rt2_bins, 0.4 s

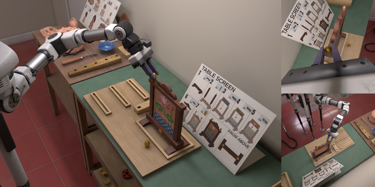R 681 -423 304, 6 -65 -76, -100 -10 0, 24. Base. Camera -207 -950 1043, 64 43 -63, 56 -83 0

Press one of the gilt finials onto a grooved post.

0 128 128 127 130 127 128 171 128 128 128
